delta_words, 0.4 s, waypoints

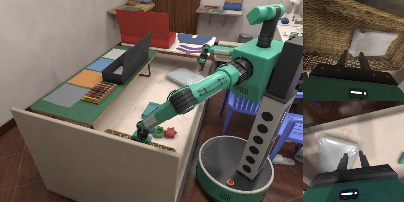R 460 918 1848, -13 99 5, -36 0 -93, 36. L -73 1026 950, -16 98 9, -92 -18 36, 38. Base. Camera 1150, 0 57 82, 100 0 0

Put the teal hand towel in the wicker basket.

R right 0 tipaway 0 L left 3 up 29 away 4 tipnear 1 ccw 1 tipright 2
